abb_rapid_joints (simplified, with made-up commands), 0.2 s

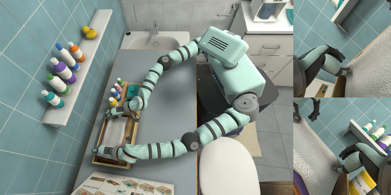R joints 116 14 -86 43 44 -65 104, 822 60 869, 58 -4 -81, 81 -5 58, 30, tips 13 18 104, 18 60 105, 4 61 105. L joints 94 38 -29 33 82 -34 -16, 897 237 876, 56 -17 -81, -77 25 -59, 30, tips 13 -18 105, 18 -61 105, 4 -61 105. Torso joints 78. Base. Camera 599 461 1693, -1 -50 -86, -97 21 -11
T_ROB_R: MoveAbsJ [116.2,14.3,-86.5,42.9,44.5,-64.9,104.1], v10, fine, tool0;
T_ROB_R: g_MoveTo 29.9;
T_ROB_R: Set_thumb [12.8,18.1,104.5];
T_ROB_R: Set_index [17.8,60.3,105.2];
T_ROB_R: Set_middle [3.8,61.0,105.0];
T_ROB_L: MoveAbsJ [94.3,38.1,-29.3,32.6,82.4,-33.6,-15.5], v10, fine, tool0;
T_ROB_L: g_MoveTo 30.2;
T_ROB_L: Set_thumb [12.7,-18.2,104.6];
T_ROB_L: Set_index [18.0,-61.1,105.5];
T_ROB_L: Set_middle [3.5,-60.8,105.4];
Set_torso [77.8];
Set_base [0.0,0.0,0.0];

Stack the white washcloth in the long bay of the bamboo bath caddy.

T_ROB_R: MoveAbsJ [117.3,15.2,-84.8,44.5,47.0,-66.9,102.4], v80, fine, tool0;
T_ROB_R: g_MoveTo 30.5;
T_ROB_R: Set_thumb [12.8,17.8,104.3];
T_ROB_R: Set_index [17.8,60.4,105.1];
T_ROB_R: Set_middle [3.9,61.1,105.2];
T_ROB_L: MoveAbsJ [94.5,40.0,-30.2,35.9,80.7,-36.7,-9.8], v80, fine, tool0;
T_ROB_L: g_MoveTo 29.9;
T_ROB_L: Set_thumb [12.7,-17.5,104.8];
T_ROB_L: Set_index [17.9,-60.9,105.5];
T_ROB_L: Set_middle [3.6,-61.3,105.3];
Set_base [0.1,0.1,0.0];
